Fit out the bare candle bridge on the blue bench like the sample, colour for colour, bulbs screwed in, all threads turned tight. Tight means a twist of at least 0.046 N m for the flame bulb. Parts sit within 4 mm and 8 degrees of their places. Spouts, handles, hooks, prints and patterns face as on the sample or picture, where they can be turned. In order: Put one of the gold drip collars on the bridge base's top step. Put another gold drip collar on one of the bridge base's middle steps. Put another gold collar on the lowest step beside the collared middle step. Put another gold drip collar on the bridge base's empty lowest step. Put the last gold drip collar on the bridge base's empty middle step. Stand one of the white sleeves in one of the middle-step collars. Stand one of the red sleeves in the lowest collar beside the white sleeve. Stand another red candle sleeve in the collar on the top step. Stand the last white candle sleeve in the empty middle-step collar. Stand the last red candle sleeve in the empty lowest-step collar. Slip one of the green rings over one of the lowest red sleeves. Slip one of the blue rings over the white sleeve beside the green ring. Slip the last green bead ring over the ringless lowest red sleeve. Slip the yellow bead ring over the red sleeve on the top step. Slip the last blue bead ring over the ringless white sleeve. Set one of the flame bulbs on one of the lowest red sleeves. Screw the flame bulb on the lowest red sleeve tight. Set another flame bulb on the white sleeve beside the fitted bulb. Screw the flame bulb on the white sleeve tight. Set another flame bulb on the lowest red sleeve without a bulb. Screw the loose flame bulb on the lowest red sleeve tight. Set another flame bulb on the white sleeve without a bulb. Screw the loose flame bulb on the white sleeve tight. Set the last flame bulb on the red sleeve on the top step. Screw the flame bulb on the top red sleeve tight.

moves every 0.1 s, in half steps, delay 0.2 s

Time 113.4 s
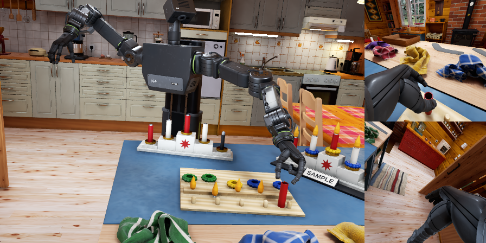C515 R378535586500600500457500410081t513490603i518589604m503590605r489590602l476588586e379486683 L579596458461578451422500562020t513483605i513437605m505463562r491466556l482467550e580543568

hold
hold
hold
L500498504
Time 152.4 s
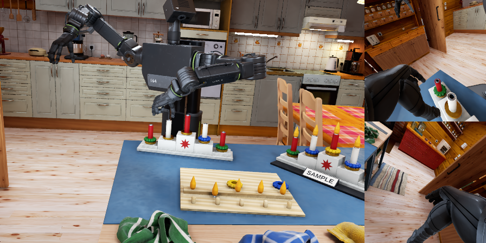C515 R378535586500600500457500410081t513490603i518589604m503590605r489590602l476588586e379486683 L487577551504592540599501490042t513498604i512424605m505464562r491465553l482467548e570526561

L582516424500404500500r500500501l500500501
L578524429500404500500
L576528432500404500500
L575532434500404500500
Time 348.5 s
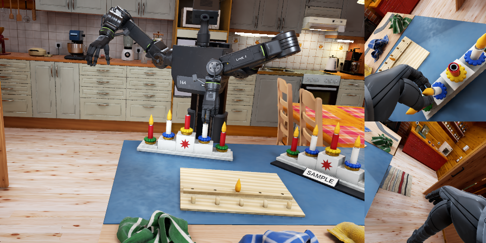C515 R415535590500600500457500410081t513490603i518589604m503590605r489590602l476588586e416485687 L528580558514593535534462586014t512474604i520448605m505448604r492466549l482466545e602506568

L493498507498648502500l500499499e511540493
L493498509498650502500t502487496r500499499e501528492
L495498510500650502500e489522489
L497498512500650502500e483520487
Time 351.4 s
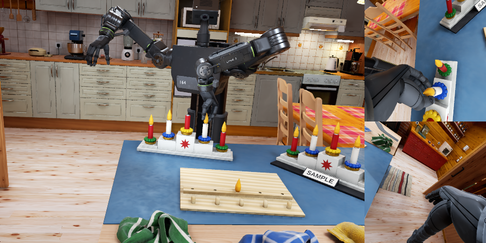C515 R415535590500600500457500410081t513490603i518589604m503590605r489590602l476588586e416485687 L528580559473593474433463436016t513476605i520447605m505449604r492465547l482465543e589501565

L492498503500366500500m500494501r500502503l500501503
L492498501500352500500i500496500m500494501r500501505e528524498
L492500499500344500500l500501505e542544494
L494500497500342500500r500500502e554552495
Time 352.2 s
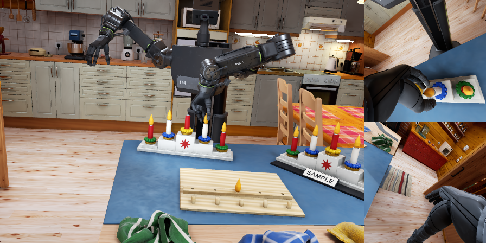C515 R415535590500600500457500410081t513490603i518589604m503590605r489590602l476588586e416485687 L527581559523592470556462426029t513482604i520440605m505440605r492466553l482467549e598508565

L499498492500340502500r500500502e535516509
L501498490500340502500e527510508
L503498492500338502500e521500508
L505498494500338502500e512504505
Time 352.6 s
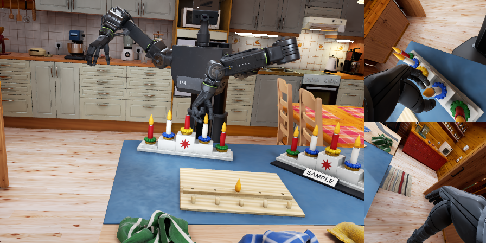C515 R415535591500600500457500410081t513490603i518589604m503590605r489590602l476588586e416486687 L527580558538592494591462484029t512482604i520440605m505440605r492466554l482467550e602509566

L507498493500338502500
L510498495498340502500
L510500497498340500500e482484496
L512500499498340500500e471476494
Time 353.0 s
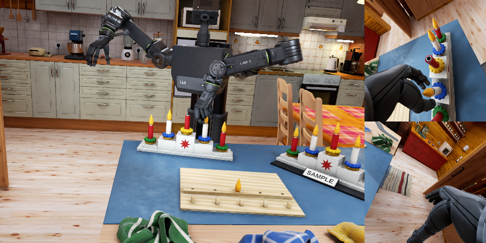C515 R415535590500600500457500410081t513490603i518589604m503590605r489590602l476588586e416486687 L528580558526592528565462566029t512482604i520440605m505440605r492466555l482467550e605510567

L510500501498340500500e459468493
L510498505498340500500e452454498
L511498507498338500500e440440503
L511498507498338498500e438442503
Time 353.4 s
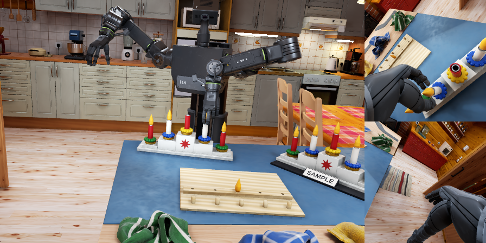C515 R415535590500600500457500410081t513490603i518589604m503590605r489590602l476588586e416485687 L528581558501592538503462592029t512482604i520440605m505440605r492466555l482467550e602508566

L509498509500342498500e434440508
L507498509500360498500e442452507
L505498508500384498500e456466506
L502498506498422498500
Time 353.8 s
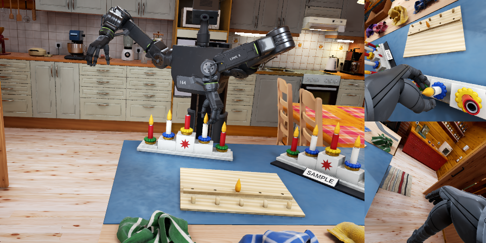C515 R415535591500600500457500410081t513490603i518589604m503590605r489590602l476588586e416485687 L529581558472593525432462562029t512482604i520440605m505440605r492466555l482467550e593499567

hold
hold
hold
hold
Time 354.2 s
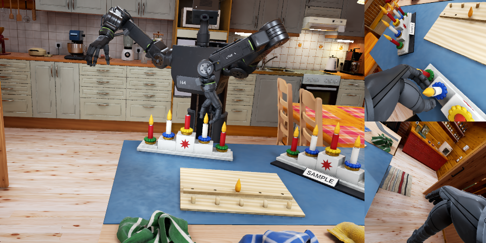C515 R415535590500600500457500410081t513490603i518589604m503590605r489590602l476588586e416485687 L529580559464593507409463520029t512482604i520440605m505440605r492466555l482467550e587494568

hold
L502498500500506502500t500497500i500502500m500502500
L502498500500512502500t500492500i500508500m500508500
L502498500500516500500t500488500i500511500m500512500
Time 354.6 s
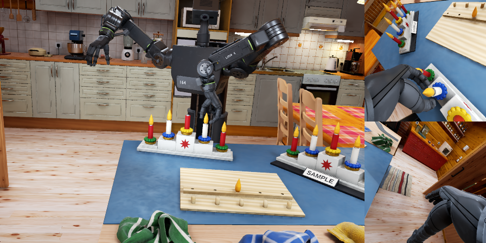C515 R415535590500600500457500410081t513490603i518589604m503590605r489590602l476588586e416485687 L529580559464593507409463519029t512482604i520440605m505440605r492466555l482467550e587494568

L502500500500520500500t500498500i500501500m500501500
L502500500500522500500t501493498i499502499m500502499r500500499l500500499
L502500500500526500500t502487495i499504498m500503497r500500497l501500498
L502500498500544500500t502483494i499507498m499507497
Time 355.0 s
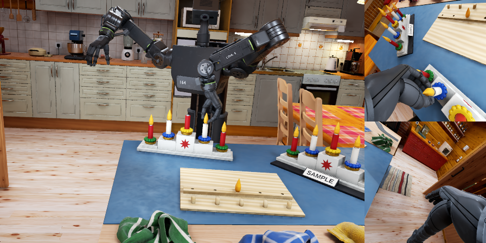C515 R415535591500600500457500410081t513490603i518589604m503590605r489590602l476588586e416485687 L529580559465593511411463528017t512476605i520446605m505446605r492466555l482467550e588495568

L502500496500566500500l501500498
L501500494500596500500t501484495i499507498m500506498r500500498l500500498e524508502
L499498492500620500500r500500498
L497498492500636500500r500500498l500500498
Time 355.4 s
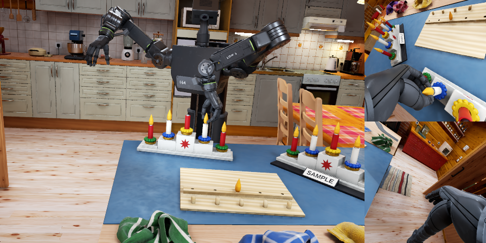C515 R414535591500600500457500410081t513490603i518589604m503590605r489590602l476588586e416485687 L529580559468593519420463548013t513473604i520448605m505449604r492466553l483467548e589495568

L493498493500644502500r500500498
L492500495500648502500r499500498l500499498e550540498
L492500497500648502500e552560494
L490500499498648502500t503484494r500499498l500499498e548560494
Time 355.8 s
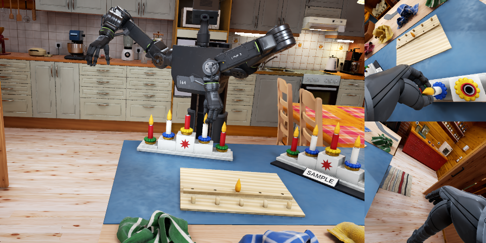C515 R415535591500600500457500410081t513490603i518589604m503590605r489590602l476588586e416485687 L529580558489593536471462588013t512473604i520448605m505448604r492466550l482467546e595498568

L490500501498648502500e546564494
L490500503498648502500e532554495
L490498505500648500500
L491498507500648500500r499499499l500499499
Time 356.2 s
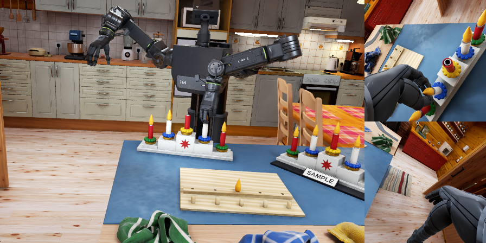C515 R415535590500600500457500410081t513490603i518589604m503590605r489590602l476588586e416485687 L528581558520593531551462577013t512474604i520448604m505449604r492465548l482466544e604509567

L493498509500650502500
L493498511500650502500e493518491
L495498512500650502500e483516487
L497498512500648500500e479514486
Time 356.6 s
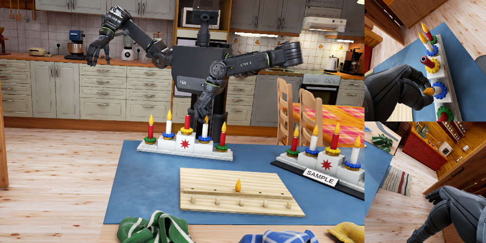C515 R415535590500600500457500410081t513490603i518589604m503590605r489590602l476588586e416485687 L528581558536593511589462527013t512474604i520448605m506449604r491465547l482465543e605512566

L499500514502648500500e471508484
L501500514502648500500e467506485
L503500514502650500500e465504485
L505498514502650500500e461490487
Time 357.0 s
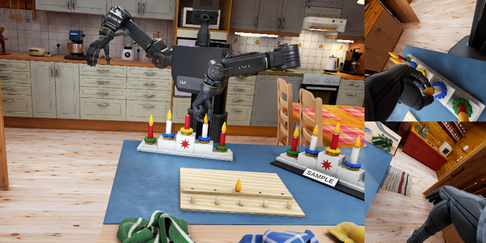C515 R415535590500600500457500410081t513490603i518589604m503590605r489590602l476588586e416485687 L527581558533593482581462455013t513474604i520448605m506449604r491465547l482465543e602515565

L507498511502650500500e457470492
L509498509500650500500e453458496
L511498507500646498500e458448502
L511498507500630498500e460452503
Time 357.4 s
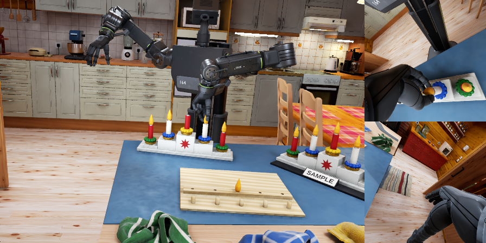C515 R415535590500600500457500410081t513490603i518589604m503590605r489590602l476588586e416485687 L527581559510593464525463411013t515474604i520448605m505449604r491465547l482465543e597514563

L510498505500608498500t497484495r500499500e466458505
L508498503500572498500t494484495e478472504
Le486484503
Lt490484494m500502499
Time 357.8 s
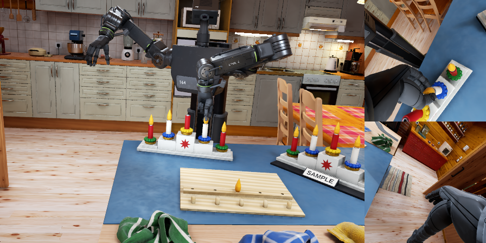C515 R415535590500600500457500410081t513490603i518589604m503590605r489590602l476588586e416485687 L528581559484593466460463416012t520473604i520448605m505451603r491464547l482465543e591505563

hold
hold
Lt488485494
Lt494489496i499505498
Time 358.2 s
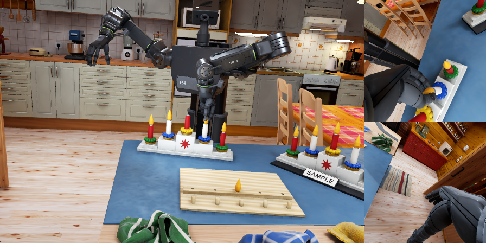C515 R415535590500600500457500410081t513490603i518589604m503590605r489590602l476588586e416486687 L528581559481593468454463420011t519473604i520448605m505451603r491464547l482465543e590505564

Lt497496499i500502500m500501500
L504500504500500500500t501500500i500499500m500499500
Lt501501500m500498500
L502500502t500501500i500498500m500497500
Lt500501499i500497500m500497500
Lt498505500i500494501m500493501r500501501l500501501
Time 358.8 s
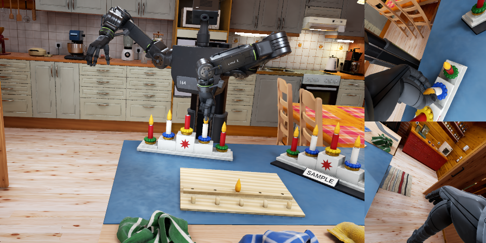C515 R415535590500600500457500410081t513490603i518589604m503590605r489590602l476588586e416486687 L528581559481593468453463420015t520476605i520447605m505450603r491464547l482465543e591505564

Lt495506500i500495500m500493501r500500503
Lt494505500i500496500m501493501r500502505l500502504
Lt495502500i500498500m501496501r500501503
L502496502r500503504
L502482502500494500500t498500500r500501503l501501502
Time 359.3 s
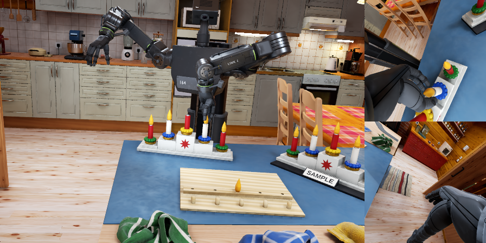C515 R415535591500600500457500410081t513490603i518589604m503590605r489590602l476588586e416486687 L528581559482593468453463420027t516481604i520441605m505442604r491464550l481466544e590505564

L502462500502486498500l501501502e499472510
L501434494504470498500m500499500e502454520
L503410484504454498500r500500501e506448526
L508398457506434498500r500500501l500500501e510454527
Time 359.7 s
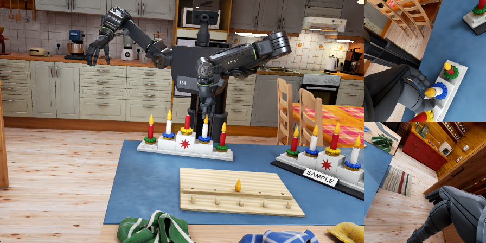C515 R415535590500600500457500410081t513490603i518589604m503590605r489590602l476588586e416486687 L528579559483593468456463418029t513482604i520440605m506440605r492467554l482468548e591504564

L514402431508418499500e506454528
L520430406512406499500l500499501e499472516
L521460394512400501500
L523490394512398501500
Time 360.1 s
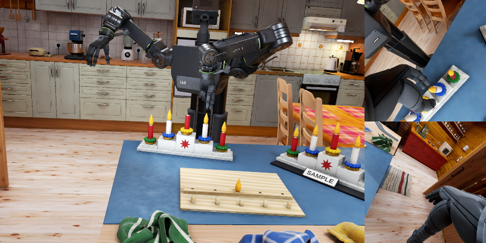C515 R415535591500600500457500410081t513490603i518589604m503590605r489590602l476588586e416485687 L529565554494594467482466408030t513482604i520440605m506439605r492467555l482468549e592496568

L523510396510398503500
L522522404508398503500e514550479
L523530410508398505500e520558478
L521534416507398507500e526564480
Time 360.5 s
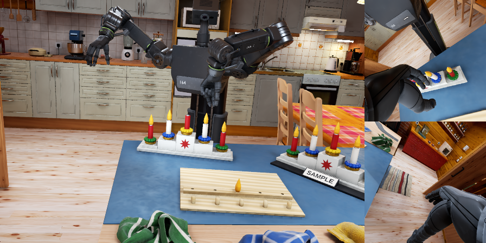C515 R415535590500600500457500410081t513490603i518589604m503590605r489590602l476588586e416485687 L533560538509596475533473409030t513482604i520440605m506439605r492467555l482467550e592497568

L521538418507398509500e531568483
L520540422505398510500e533568487
L520542424503398510500e533564491
L520544424501398512500e534558495
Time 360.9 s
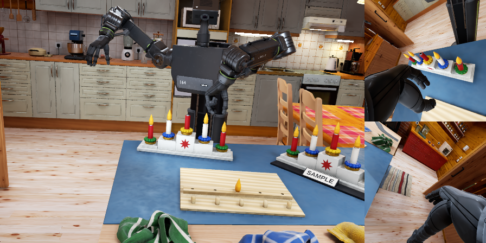C515 R415535590500600500457500410081t513490603i518589604m503590605r489590602l476588586e416485687 L536566523517598489580480444030t513482604i520440605m506439605r492467555l482467550e597508564

L522544424501398512500
L522546424499398512500
L522548422497398512500e520534502
L521550420495398512500
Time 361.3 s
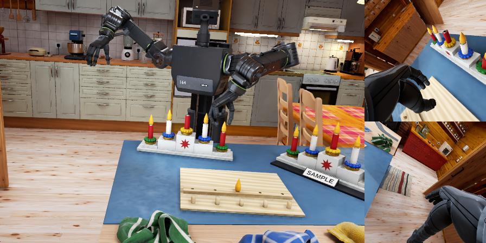C515 R415535590500600500457500410081t513490603i518589604m503590605r489590602l476588586e416485687 L539572512516599499598484487030t513482604i520440605m506439605r492467555l482467550e601514564

L523554414493398513500e504532496
L524558408491398511500e491532491
L526564401491400509500e475532486
L525566398489406509500e458538477
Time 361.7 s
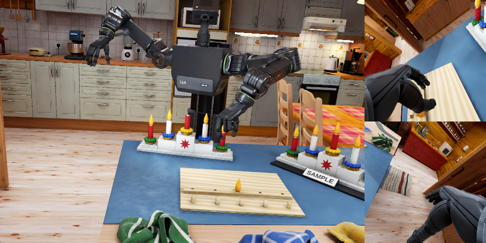C515 R415535590500600500457500410081t513490603i518589604m503590605r489590602l476588586e416485687 L542579500509599505591490541030t513482604i520440605m506439605r492467555l482467550e603519564

L525566398489414507500e444542475
L522562408490428505500
L518554424490442503500
L513544445492458503500
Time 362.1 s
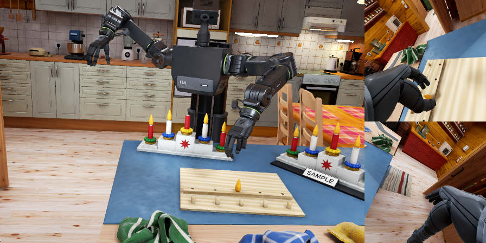C515 R415535590500600500457500410081t513490603i518589604m503590605r489590602l476588586e416485687 L546589484502600504559496581030t513482604i520440605m506439605r492467555l482467550e598524561

L509532463494470501500
L504520480
hold
L500506498
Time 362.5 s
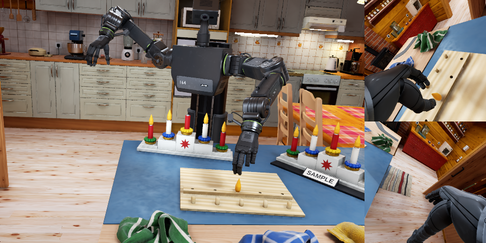C515 R415535590500600500457500410081t513490603i518589604m503590605r489590602l476588586e416485687 L548597473499600501534499594030t513482604i520440605m506439605r492467555l482467550e589530558

L500502500498498500500
L500500502
hold
hold
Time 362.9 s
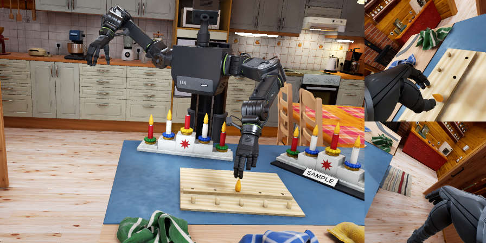C515 R415535590500600500457500410081t513490603i518589604m503590605r489590602l476588586e416485687 L548598472500600500532500595030t513482604i520440605m506439605r492467555l482467550e588531558

hold
L500514502
L500532502500500498500
L500548502
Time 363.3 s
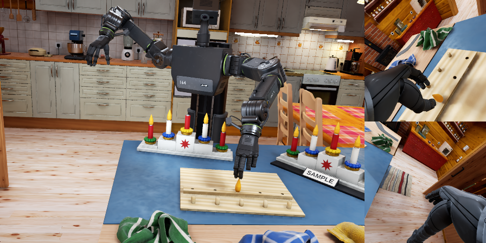C515 R415535590500600500457500410081t513490603i518589604m503590605r489590602l476588586e416485687 L548599472499600500531500595030t513482604i520440605m506439605r492467555l482467550e588531558

L500554504
L500548504
L500540504
L502524504
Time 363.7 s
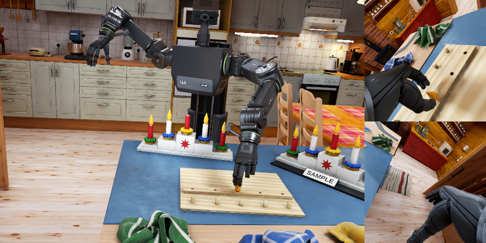C515 R415535590500600500457500410081t513490603i518589604m503590605r489590602l476588586e416485687 L548606472500600500531500595030t513482604i520440605m506439605r492467555l482467550e586535557

hold
L500504504
hold
hold
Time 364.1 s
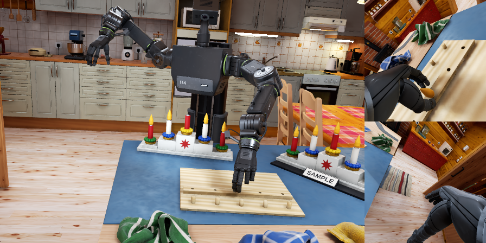C515 R415535590500600500457500410081t513490603i518589604m503590605r489590602l476588586e416485687 L549610472500600500531500595030t513482604i520440605m506439605r492467555l482467550e585538557

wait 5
Lt500496500i500505500m500505500
hold
Lt500496500i500505500
Lt500496500i500505500m500505500
